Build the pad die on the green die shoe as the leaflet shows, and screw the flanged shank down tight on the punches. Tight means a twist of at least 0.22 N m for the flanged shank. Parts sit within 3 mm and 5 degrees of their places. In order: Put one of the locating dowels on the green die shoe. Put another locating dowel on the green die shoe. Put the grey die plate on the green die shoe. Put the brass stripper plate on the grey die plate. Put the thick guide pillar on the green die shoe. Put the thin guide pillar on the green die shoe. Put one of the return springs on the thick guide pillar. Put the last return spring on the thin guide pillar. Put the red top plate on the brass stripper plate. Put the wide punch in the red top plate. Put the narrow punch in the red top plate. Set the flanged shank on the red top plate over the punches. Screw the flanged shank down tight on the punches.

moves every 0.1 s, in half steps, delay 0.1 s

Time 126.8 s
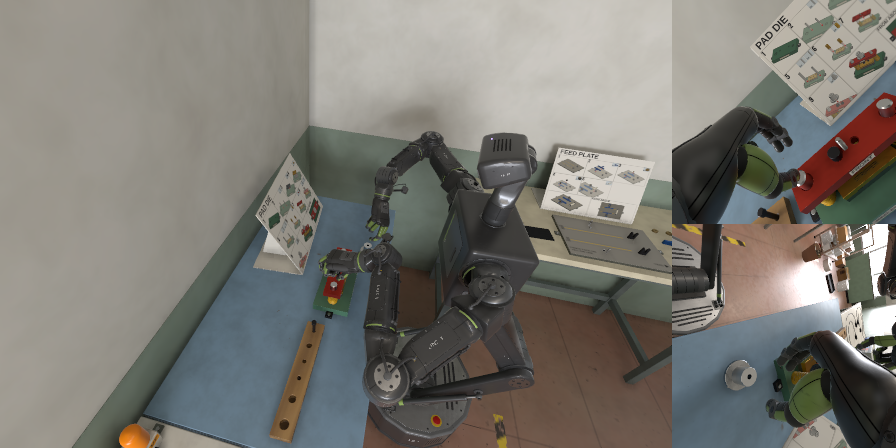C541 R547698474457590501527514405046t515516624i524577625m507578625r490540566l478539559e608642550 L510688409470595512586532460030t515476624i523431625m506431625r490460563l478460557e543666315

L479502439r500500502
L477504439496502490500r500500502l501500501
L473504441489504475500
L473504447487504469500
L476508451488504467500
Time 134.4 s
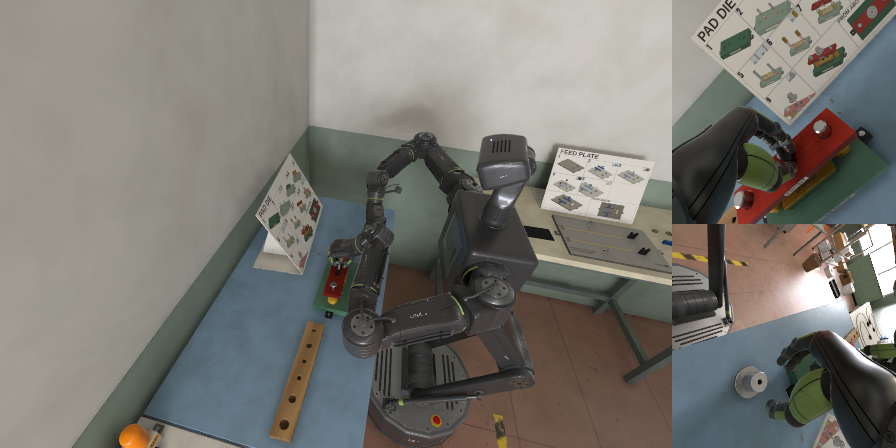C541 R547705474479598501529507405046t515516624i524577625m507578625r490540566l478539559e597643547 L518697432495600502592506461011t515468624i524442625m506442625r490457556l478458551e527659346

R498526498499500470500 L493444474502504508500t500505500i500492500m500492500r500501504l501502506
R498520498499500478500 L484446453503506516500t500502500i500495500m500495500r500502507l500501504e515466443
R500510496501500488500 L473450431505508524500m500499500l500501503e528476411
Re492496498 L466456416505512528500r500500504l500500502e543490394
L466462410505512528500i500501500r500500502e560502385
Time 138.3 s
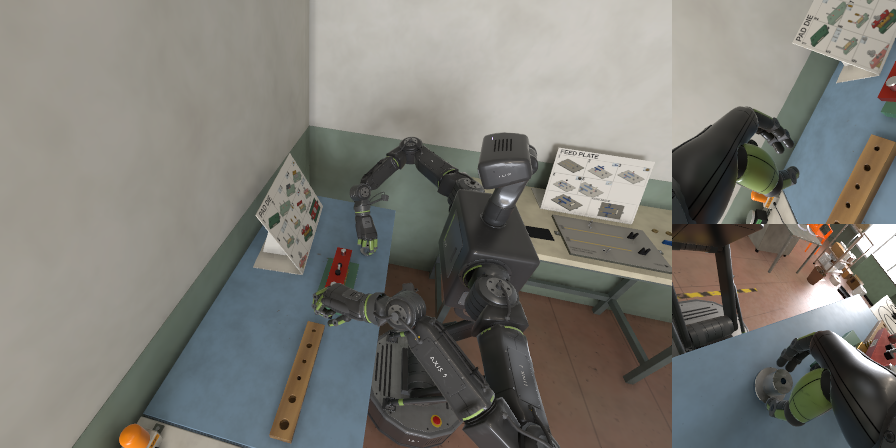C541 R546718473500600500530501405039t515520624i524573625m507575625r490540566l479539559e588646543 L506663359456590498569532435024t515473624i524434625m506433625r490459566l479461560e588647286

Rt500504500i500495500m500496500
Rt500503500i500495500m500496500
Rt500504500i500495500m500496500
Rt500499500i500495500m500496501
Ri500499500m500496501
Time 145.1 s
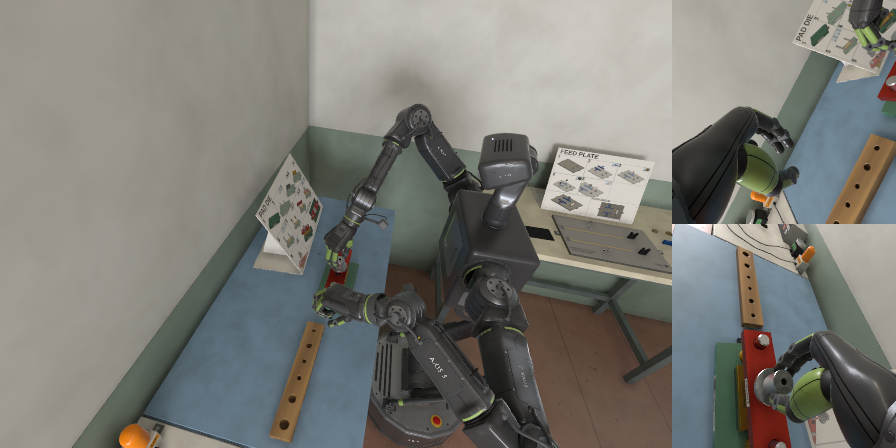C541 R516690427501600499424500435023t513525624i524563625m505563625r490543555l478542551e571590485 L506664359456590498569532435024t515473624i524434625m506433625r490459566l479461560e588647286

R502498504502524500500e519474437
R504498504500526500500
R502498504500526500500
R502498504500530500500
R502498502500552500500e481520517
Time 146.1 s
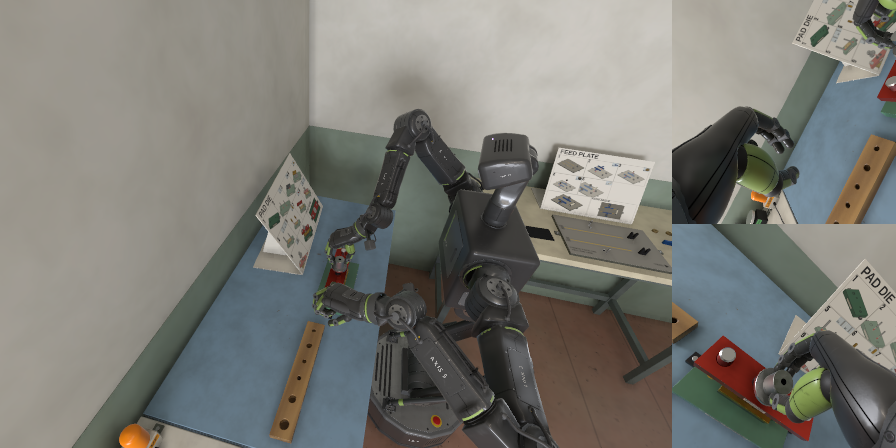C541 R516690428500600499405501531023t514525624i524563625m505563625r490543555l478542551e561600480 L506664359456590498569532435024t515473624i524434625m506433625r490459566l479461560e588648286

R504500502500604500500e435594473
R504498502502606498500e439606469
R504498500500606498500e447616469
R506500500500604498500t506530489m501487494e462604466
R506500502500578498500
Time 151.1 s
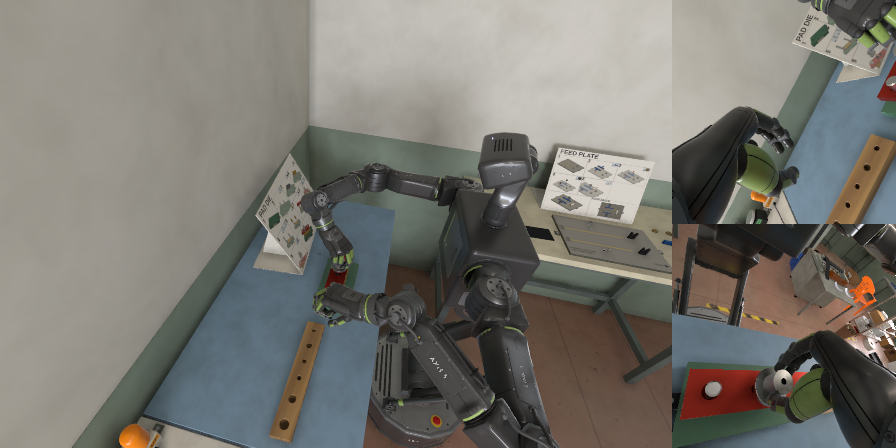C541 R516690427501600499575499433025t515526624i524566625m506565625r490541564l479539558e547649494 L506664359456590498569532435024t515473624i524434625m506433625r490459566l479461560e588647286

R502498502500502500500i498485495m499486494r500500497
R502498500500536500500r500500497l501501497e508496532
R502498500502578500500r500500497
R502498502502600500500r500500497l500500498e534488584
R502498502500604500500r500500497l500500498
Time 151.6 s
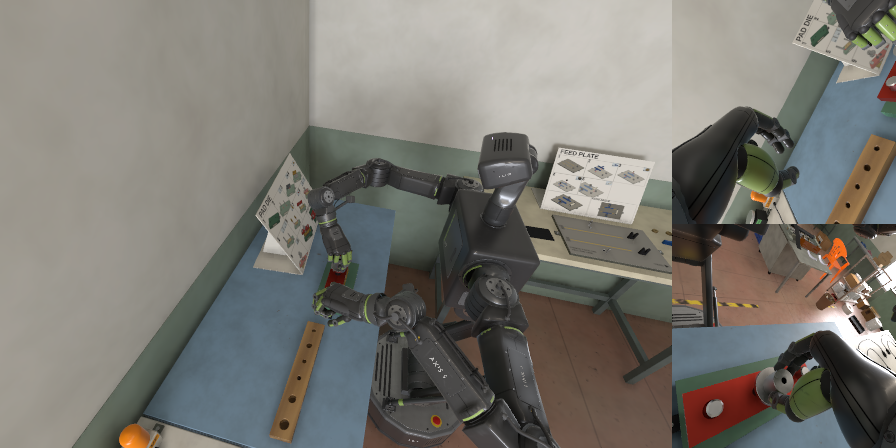C541 R516690427501600501535500406024t514527624i524565625m505565625r490540560l479540554e551648506 L506664359456590498569532435024t515473624i524434625m506433625r490459566l479461560e588647286

R502498502498598502500e539470568
R500498502498590502500r500501498l500501498e532444544
R500498502500582500500
R502498502500578498500
R502498502500574500500r499501499l500501499
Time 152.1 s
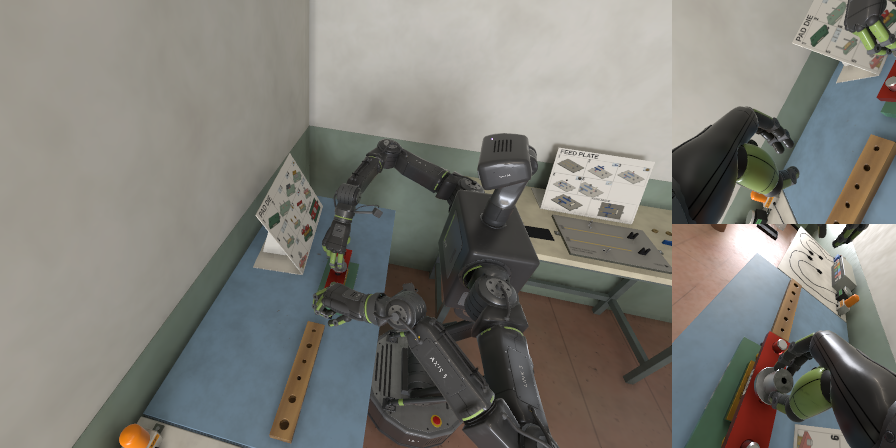C541 R516690427501600500454500411024t514527624i524565625m505565625r491541557l479541552e559634517 L506663359456590498569532435024t515473624i524434625m506433625r490459566l479461560e588648286

R502500502500574500500
R502500502500576500500e491496486
R502498502500578498500r500501499e479526481
R500498502500586498500
R502500502502598500500
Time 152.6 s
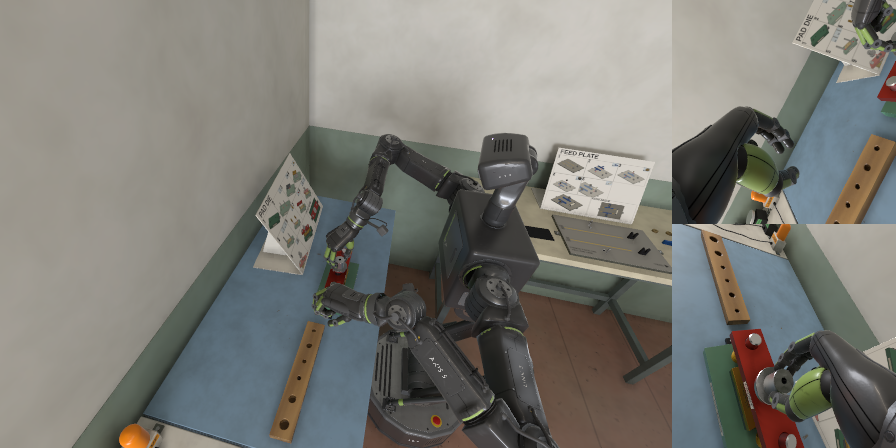C541 R516690428501600499410501457024t514527624i524565625m505565625r490542556l478542551e558631514 L506664359456590498569532435024t515473624i524434625m506433625r490459566l479461560e588647286

R502498502502606500500
R502498502502606500500
R502498502502606498500e473478403
R502498504502606498500
R502498504502606498500e484490407
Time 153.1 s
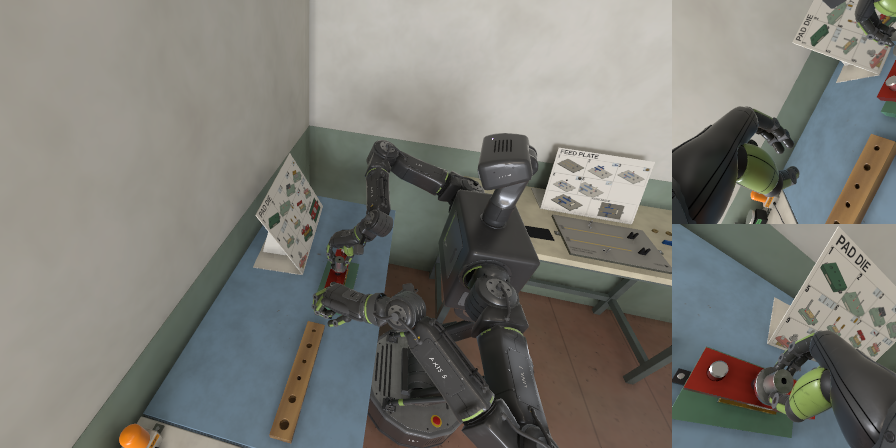C541 R516690428501600499414501551024t514526624i524565625m505564625r490542556l478542551e549627493 L506664359456590498569532435024t515473624i524434625m506433625r490459566l479461560e588647286

R504498502502606498500
R504498502502606500500
R504498502500604500500e491524439
R504498502500572500500
R504498502500530500500e501498480
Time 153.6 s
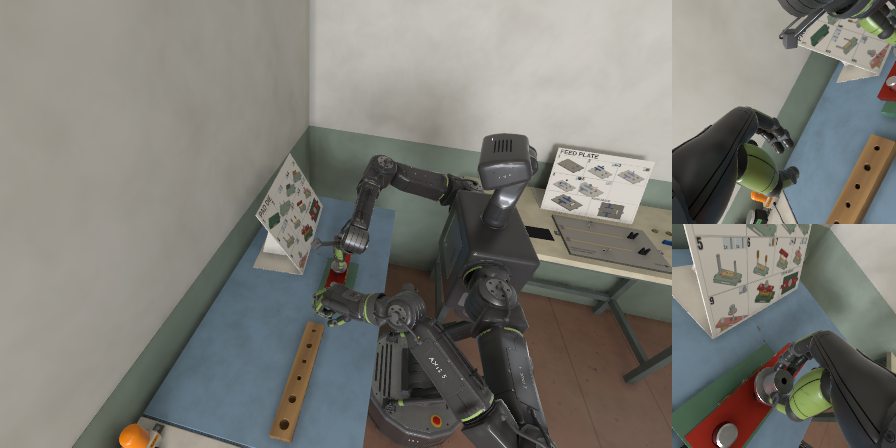C541 R516690428501600499497501600024t514526624i524565625m505564625r490542556l478542551e546631471 L506664359456590498569532435024t515473624i524434625m506433625r490459566l479461560e588647286

hold
hold
R502498502500496500500t503526491i497487496m500488495r500501500
R502498500500488500500t501512497i499494498m500495498
R502498500500456500500t500499500i500501500m500501500r500499500
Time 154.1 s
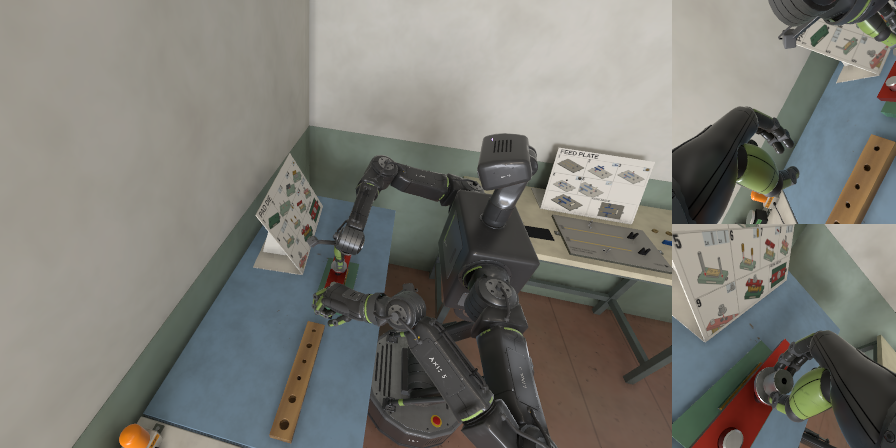C541 R516690428501600500496500600024t515526624i524566625m505565625r490543556l478542551e546629471 L506663359456590498569532435024t515473624i524434625m506433625r490459566l479461560e588648286

R502498502498420500500t499497500i501502500m500503500r500499500
R502498502498400500500t499495500i500504500m500504500e503498562
R502498502498396500500t499494500i500507500m500507500r500499502l500499502
R502500502498396502500t500496500m501506500r500499506l500499503
R502498502498396502500i500503500l500499503
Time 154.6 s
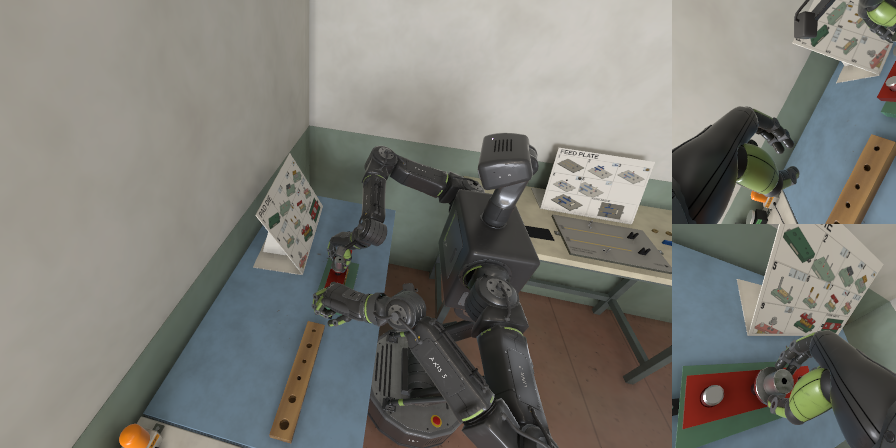C541 R516690428501600499420501560038t514520624i524573625m505572625r490541559l478541553e548628488 L506664359456590498569532435024t515473624i524434625m506433625r490459566l479461560e588647286

R504498502498396500500t501500500l501499505
R504498502498396500500r500500502e532508594
R502498502498396502500r500500502l501499504
R500498502498398502500r500500502l500500502
R502500502498406500500r500500502l500500502
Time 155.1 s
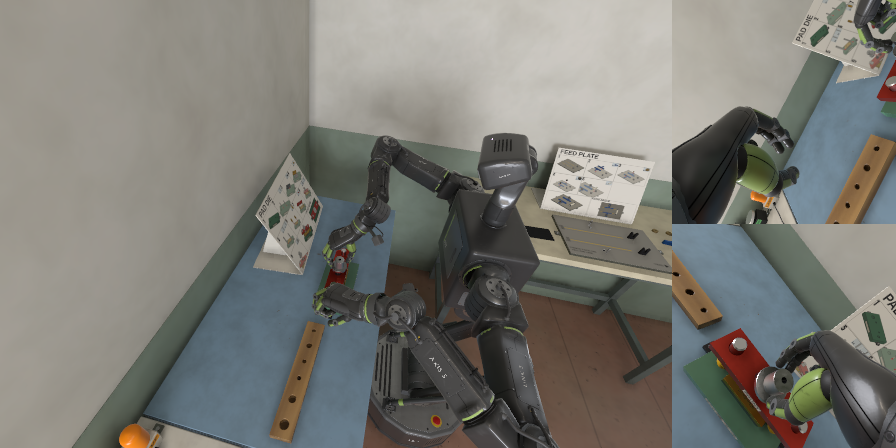C541 R516690428501600500406501466039t515520624i524573625m506573625r490541564l479539559e556631511 L506664359456590498569532435024t515473624i524434625m506433625r490459566l479461560e588647286

R500498502498414500500r500500502l500500501e522520543
R500498502496420500500
R500498500496422500500
R500498502498422500500
R502498502498422500500e487532487
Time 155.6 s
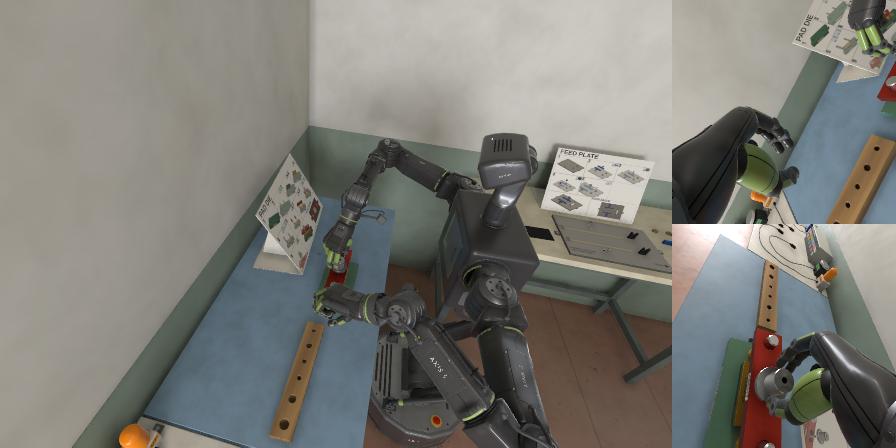C541 R516690428501600500457500410039t515520624i524573625m506573625r490541566l479539560e559639518 L506664359456590498569532435024t515473624i524434625m506433625r490459566l479461560e588647286

R502498500498418500500
R502498500498414502500
R502498500500404502500
R502500502500398502500e458522420
R502500500498396500500
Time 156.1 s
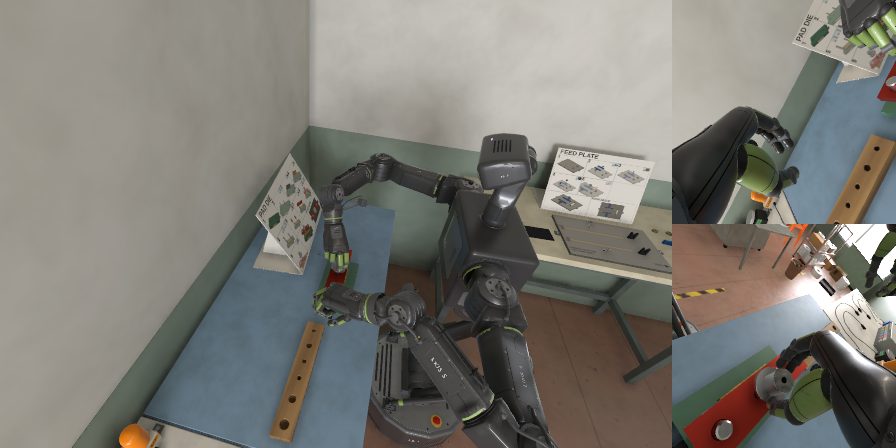C541 R516690428501600499540499408039t515520624i524573625m506573625r490541566l479539560e551649505 L506664359456590498569532435024t515473624i524434625m506433625r490459566l479461560e588648286

R504498500500408500500
R504498500500446500500
hold
R502498506502498502500
hold
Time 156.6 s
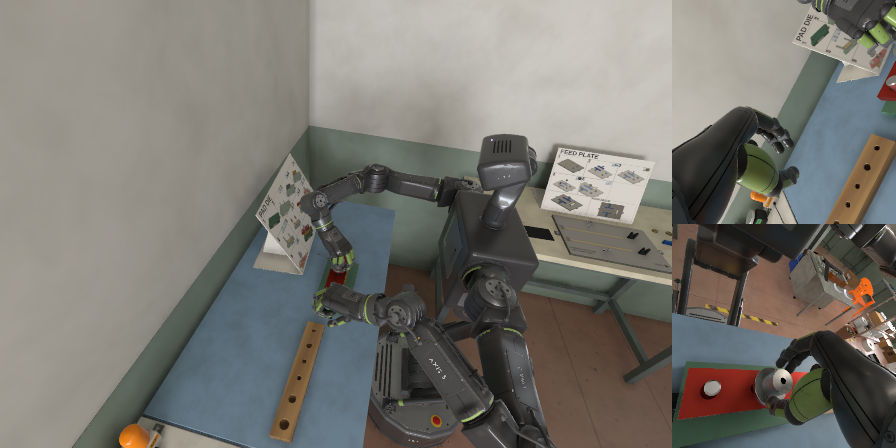C541 R516690427501600499575498434039t515520624i524573625m506573625r490541566l479539560e547650494 L506664359456590498569532435024t515473624i524434625m506433625r490459566l479461560e588648286

R502498502t500505500i500495500m500495500
hold
Rt500505500i500495500m500495500
Rt500504500i500495500m500495500
Rt500504500i500495500m500495500
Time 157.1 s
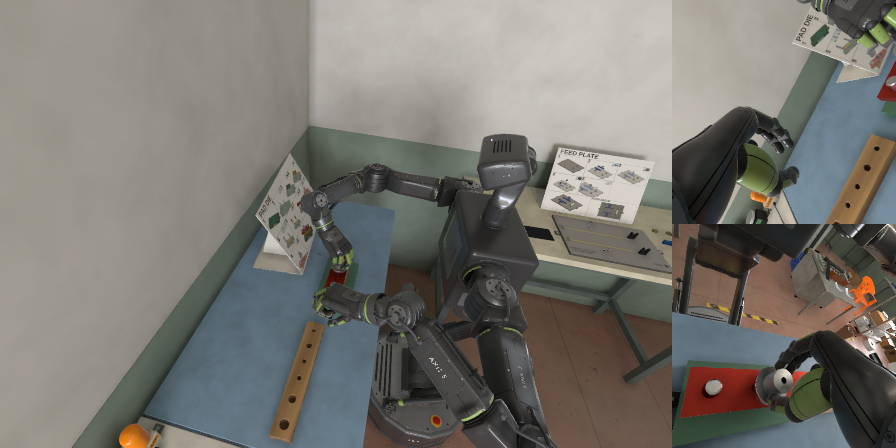C541 R516690427501600499575499434028t515525624i524568625m506568625r490541566l479539560e546650494 L506664359456590498569532435024t515473624i524434625m506433625r490459566l479461560e588648286

Rt500499500i499498500m500495500
Rt500503499m500499499
Rt501515496i499493498m500495497r500500498l500500498
Rt502526492i498488496m500490495r500500497
Rt503530490i498485495m499487495l501500497
R504498502500514500500t503528490r500500497e502494510
R504498500500554500500t503528490i498485495m499486495r500500497l501501498
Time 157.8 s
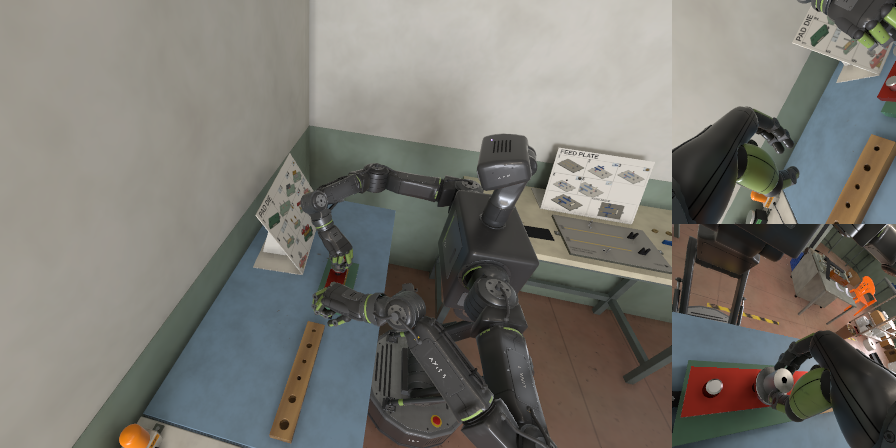C541 R516690427501600500574499433023t515527624i524566625m506565625r490541563l479539557e547649495 L506664359456590498569532435024t515473624i524434625m506433625r490459566l479461560e588648286

R502498500500588500500m500487495l500500498e528494577
R502498500500602500500r500500497l500500498
R502498500500602500500
R500498500500594500500r500501497l500501498e535460558
R500498500500588500500e530436537
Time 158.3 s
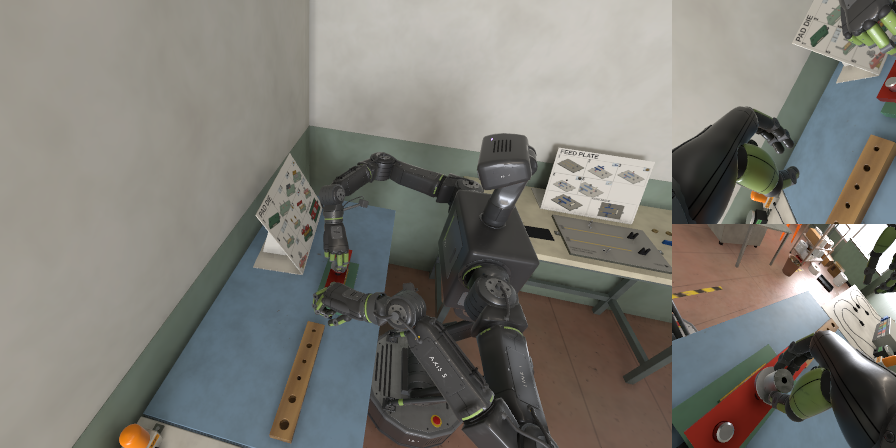C541 R516690428501600500500500400023t515527624i524565625m506565625r491540559l479540554e556644514 L506663359456590498569532435024t515473624i524434625m506433625r490459566l479461560e588647286

R500498500498582500500
R500498502498576500500r499501498l500501498e518436505
R500498502500574498500
R500498502500574498500e499474488
R500498502500576500500e485520485
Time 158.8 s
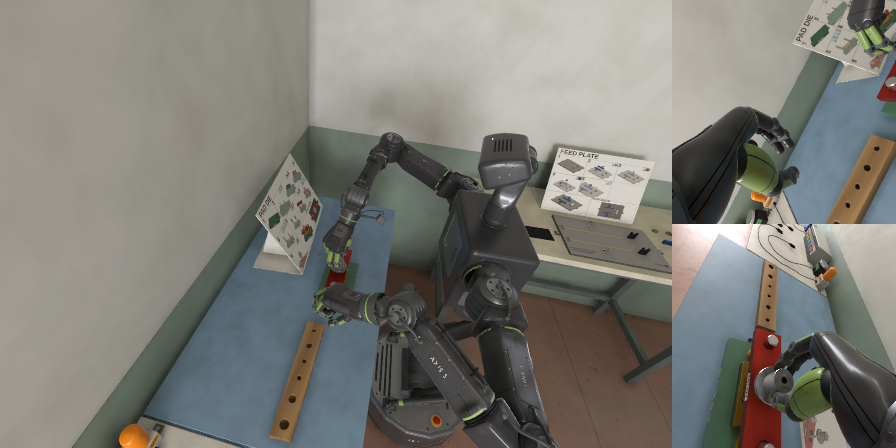C541 R516690428501600500433501426023t515527624i524565625m506565625r490542556l478541551e560629516 L506663359456590498569532435024t515473624i524434625m506433625r490459566l479461560e588647286

R500498502500582500500e475526473
R500498504502592500500
R498498504502602500500
R500498504502606500500
R502498504502606500500e468482406
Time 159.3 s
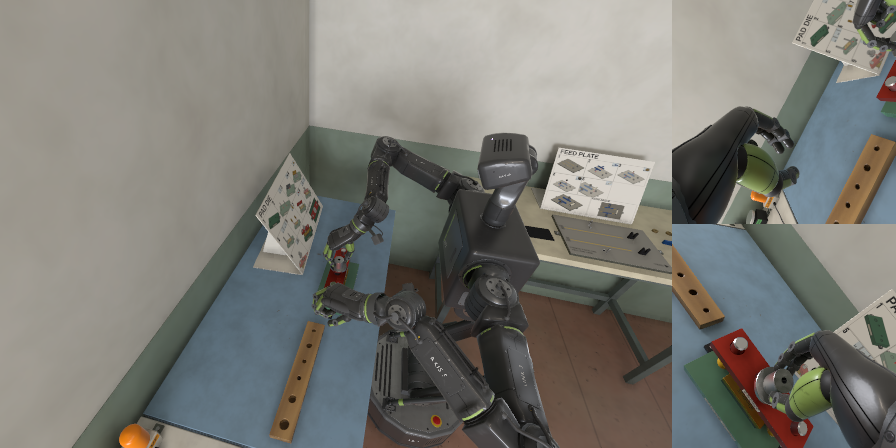C541 R515690428501600499400501502023t514527624i524565625m506565625r490542556l478541551e552630501 L506664359456590498569532435024t515473624i524434625m506433625r490459566l479461560e588647286

R502498504502606498500e477474405
R502498506502606498500
R504498506502606498500e488486411
R504498506502606500500
R504498504502606500500t504529489r500501500
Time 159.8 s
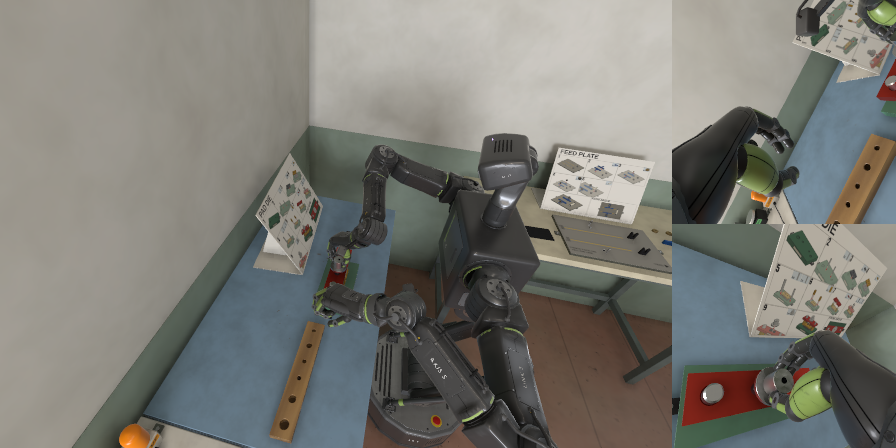C541 R516690428500600499446501584023t514527624i524565625m506564625r490542556l478541551e547627478 L506664359456590498569532435024t515473624i524434625m506433625r490459566l479461560e588647286

R506498504500596498500
R504498504500558498500
R504498504500520498500
hold
hold
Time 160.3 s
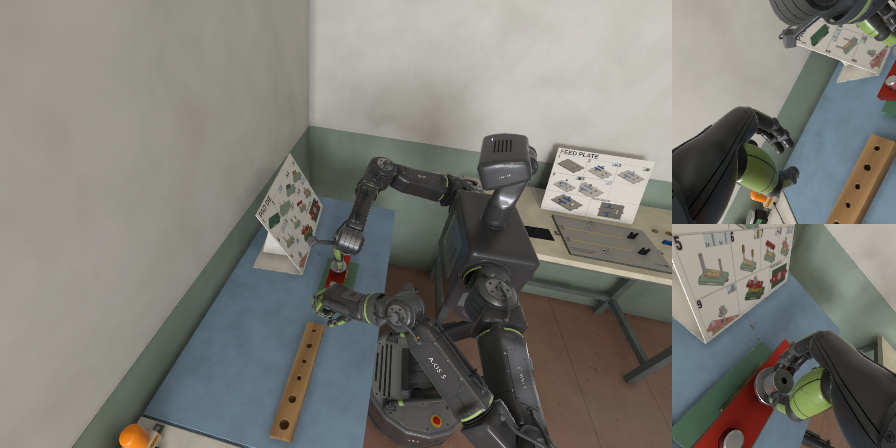C541 R516690428500600500499500600023t514527624i524565625m506564625r490543556l478541551e546631471 L506664359456590498569532435024t515473624i524434625m506433625r490459566l479461560e588647286

Rt503521494i498490498m500492497
R502498502500490500500t501506498i499497499m500497499
R502498502498454500500t500499500i500501500m500501500e503484514
R504498502498418498500t500497500i500503500m500503500e504486540
R504498500498402498500t499495500i500505500m500506500e503500558
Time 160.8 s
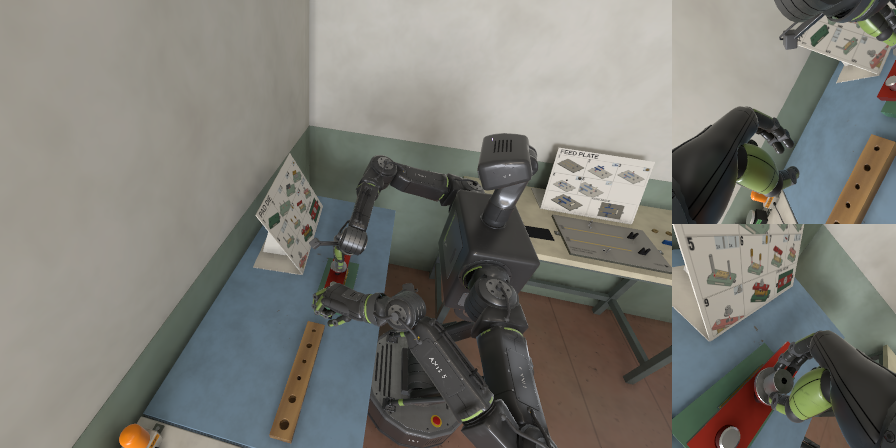C541 R516690428500600500476500597027t515524624i524566625m506565625r490543556l478541551e546629476 L506664359456590498569532435024t515473624i524434625m506433625r490459566l479461560e588647286

R502500500498396500500t500495500i500508500m500508500r500498504l501498503
R502498502498396500500i500505500r500499504l500498505
R502498502498396500500t500499500m500503500r500498507l500499504e522490583
R502498502498396502500t500501500l500500502
R504498502498396502500r500499505l500500502
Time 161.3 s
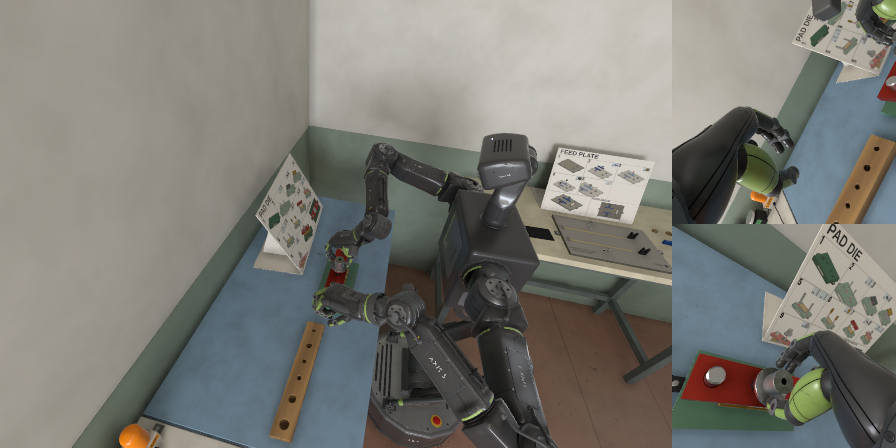C541 R516690428501600500406501533039t515519624i524573625m506574625r490541562l478540556e551628498 L506664359456590498569532435024t515473624i524434625m506433625r490459566l479461560e588648286

R504498500498396500500r500500502e534516590
R502500502498398500500r500500502
R500498502498406500500l501500502
R500498502496414500500
R502498500496420500500
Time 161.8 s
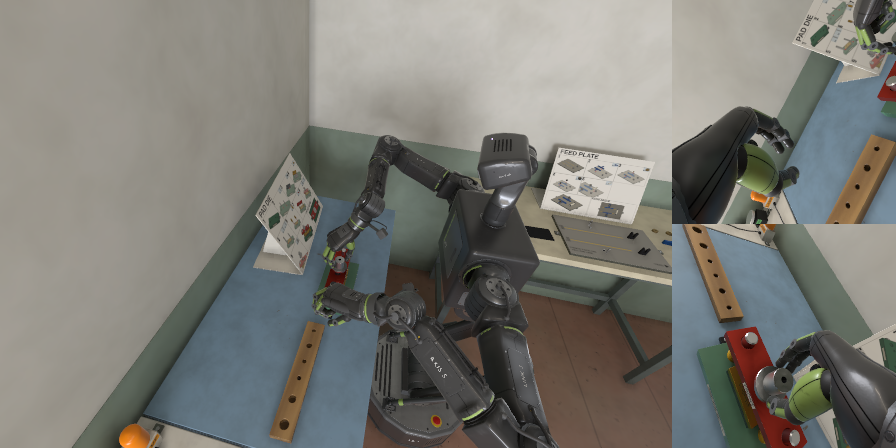C541 R516690428500600501418501443038t515520624i524573625m506573625r490540566l478539558e559634516 L506664359456590498569532435024t515473624i524434625m506433625r490459566l479461560e588647286

R500498500496424500500l500500501
R500498502498426500500e496528502
R502498502498424500500
R502498500498418500500e481540479
R502500500500414500500
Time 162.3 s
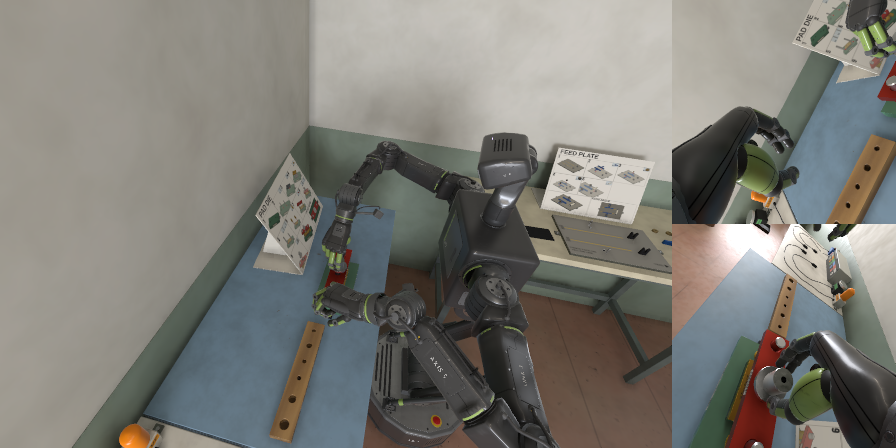C541 R516690428501600500476500403038t515520624i524573625m506573625r490540566l478539559e557643516 L506664359456590498569532435024t515473624i524434625m506433625r490459566l479461560e588647286

R502498502500406502500
R502498500498398502500e462526424
R502498500498396502500
R502498500500404502500
R504498502500442500500
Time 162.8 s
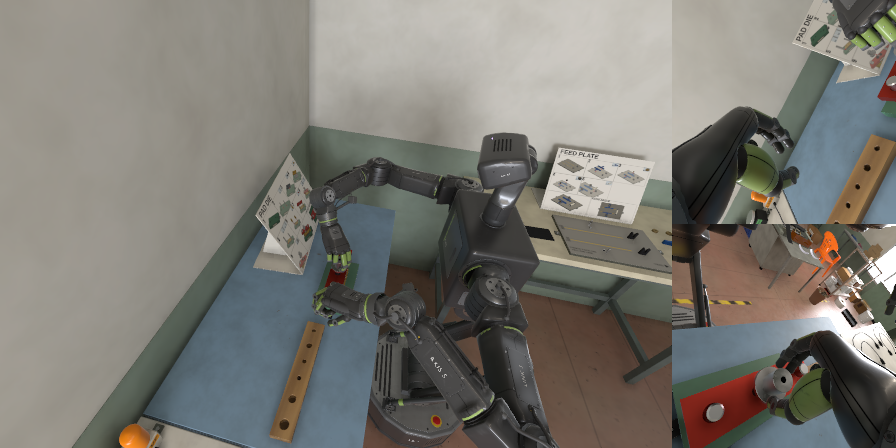C541 R516690428501600499563499422038t515520624i524573625m506573625r490540566l478539559e547650496 L506664359456590498569532435024t515473624i524434625m506433625r490459566l479461560e588647286

hold
hold
hold
hold
hold
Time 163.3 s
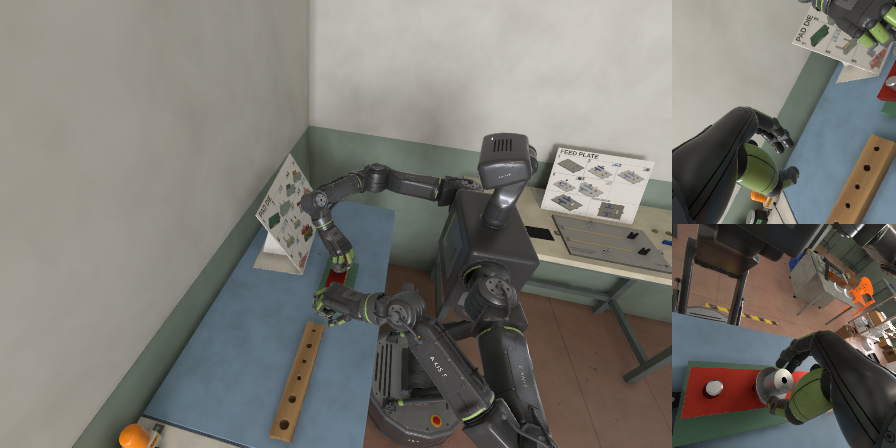C541 R516690428501600499574498433038t515520624i524573625m506573625r490540566l478539559e547650494 L506663359456590498569532435024t515473624i524434625m506433625r490459566l479461560e588647286

R500500498
hold
hold
Rt500501500i500499500
Rt500505500i500495500m501496500
hold
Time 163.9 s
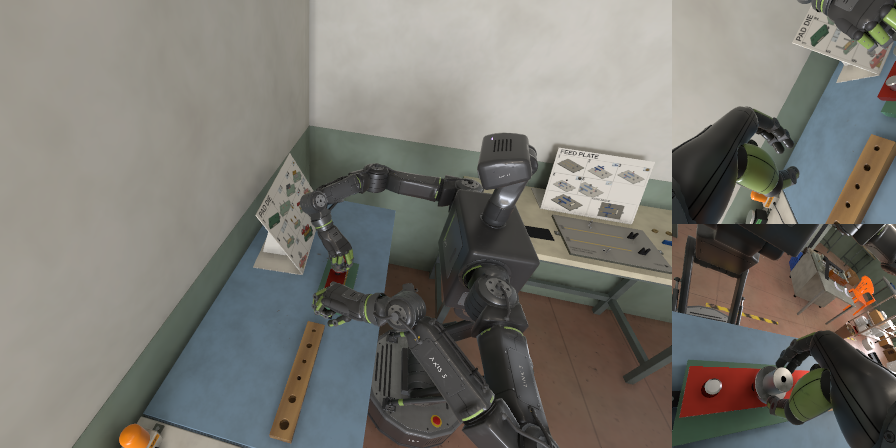C541 R516690428501600499574499433036t515521624i524571625m506573625r490540566l478539559e546650494 L506664359456590498569532435024t515473624i524434625m506433625r490459566l479461560e588647286

Rt500505500i500495500m500496500
Rt500504500i500495500m500496500
Rt500499500i499500500m500496500
Rt500499500m500496500
Rm500496501
Rt501508498i500495499m500498499
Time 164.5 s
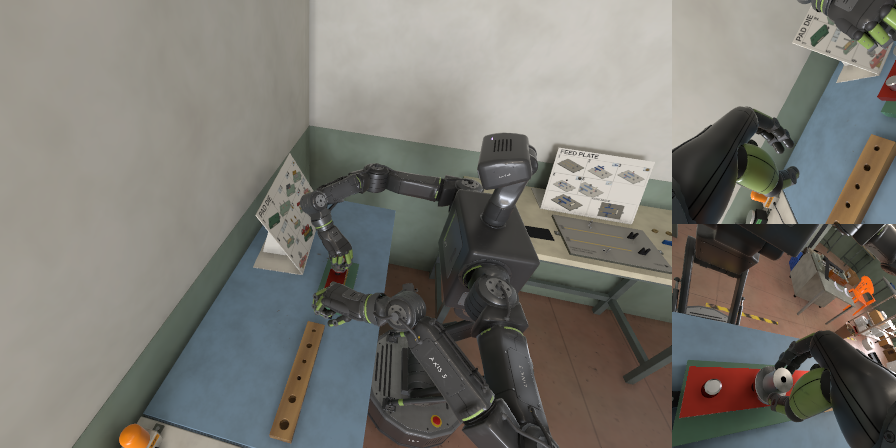C541 R516690427501600499574499433028t515524625i523569626m506566626r490540566l478539559e546650494 L506664359456590498569532435024t515473624i524434625m506433625r490459566l479461560e588647286

Rt501517496i499490498m500494497r500500497l501500498
Rt501515496i499492498
R502498502502526500500t501516496i499491498m499493497r500500497l501500497e507494524
R502498502502570500500t502518495i499489497m499492497r500500497
R502498504500598500500t503521494i498488497m499491497r500500497l501500498e534492588
R504498504500604500500m500492497r500500497l500500498
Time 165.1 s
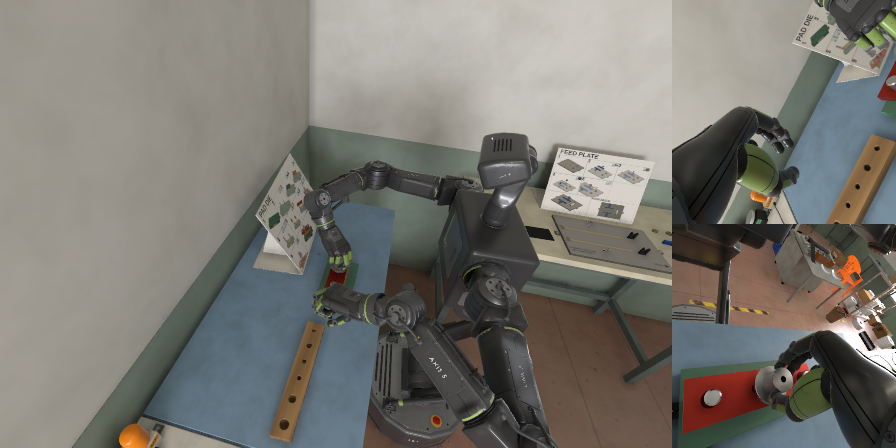C541 R515691428501600500547500412024t514527624i524566625m506565624r490540562l479539556e551649505 L506664359456590498569532435024t515473624i524434625m506433625r490459566l479461560e588647286

R502498502500598500500t504524492i498487496m500491496r500500497l500500498e539470570
R502498500500590500500t504526491i498485496m500489496l500500498e534450550
R502498500500584500500t504528490i498484495r500501497l500501498e529434531
R502498500500580500500t504520494i498489497m500493498l500501498
R502498500500576500500t504521493
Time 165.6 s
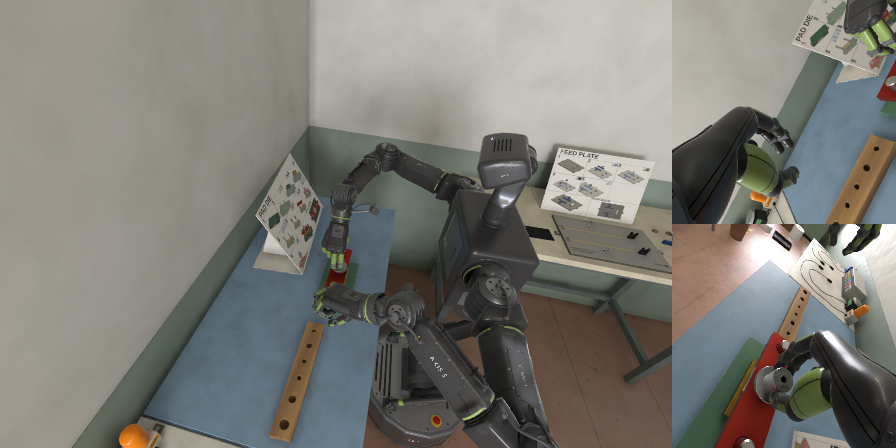C541 R515691428501600500470500405023t514527624i525566625m506564624r490540558l479540553e558638517 L506664359457590498569532435024t515473624i524434625m506433625r490459566l479461560e588648286

R502498500500574500500r500501499l500501499
R504498500500574500500t505524492i497488496m500492497l500501499e494492490
R502498500500576500500t506527490i497486495m500490496r499501499e481530483
R502498500500586498500t506529490i497485495r499501499l500501499
R502498500502596498500r499502499
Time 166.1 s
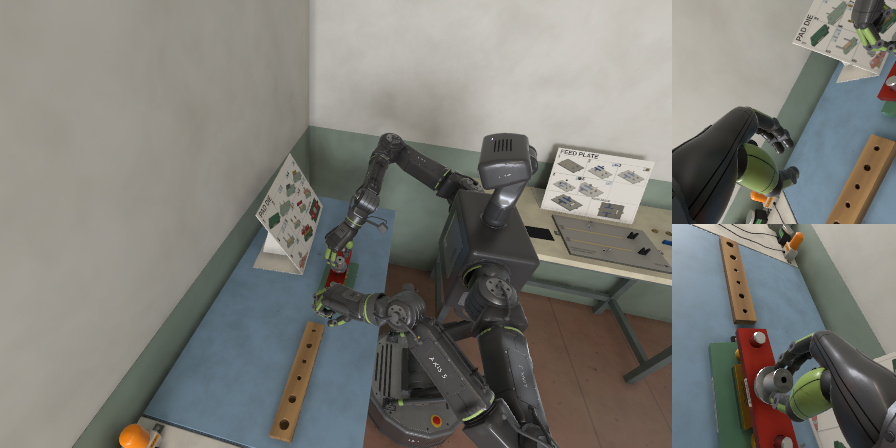C541 R516691428501600499411500454023t513527624i524566625m506564624r490541556l478541551e557632513 L506664359457590498569532435024t515473624i524434625m506433625r490459566l479461560e588648286

R502498500502604500500
R502498500502608500500t506529489
R502498500502606498500e467486396
R502498500504606498500e475484397
R502498500504606498500e485478399
